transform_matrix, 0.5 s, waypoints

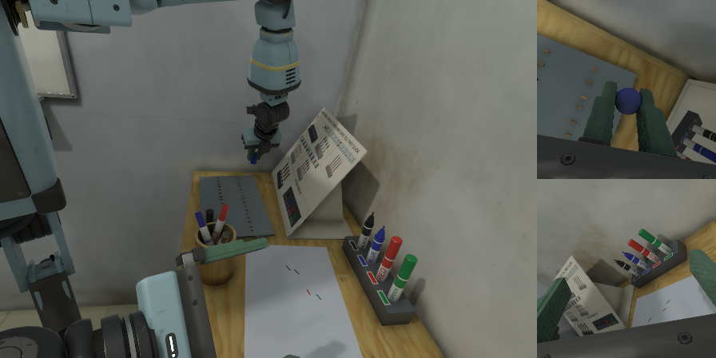R 420 332 244, 7 99 -10, 75 -12 -65, 110. L -135 687 105, -48 11 -87, 22 98 0, 20. Base. Camera 563 194 503, -68 55 -49, 58 81 11
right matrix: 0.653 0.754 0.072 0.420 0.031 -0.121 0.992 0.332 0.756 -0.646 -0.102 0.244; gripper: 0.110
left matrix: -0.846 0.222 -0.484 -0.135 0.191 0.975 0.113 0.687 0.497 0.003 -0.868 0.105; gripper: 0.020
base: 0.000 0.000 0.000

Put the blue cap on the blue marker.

right matrix: 0.654 0.753 0.072 0.421 0.031 -0.121 0.992 0.332 0.756 -0.646 -0.103 0.244
left matrix: -0.802 0.381 -0.460 0.037 0.330 0.925 0.191 0.652 0.498 0.001 -0.867 0.191; gripper: 0.000
